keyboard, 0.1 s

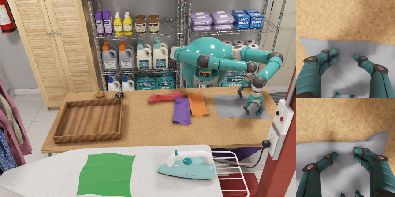R 627 1084 1486, 3 100 1, 99 -3 -11, 40, tips 0 -29 145, 12 28 146, -12 28 147. L 616 1084 1307, 2 100 -1, -99 2 10, 39, tips 0 28 145, 12 -28 147, -12 -27 147. Base. Camera 1102, -3 58 81, 100 5 0

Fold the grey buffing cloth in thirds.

L> f1
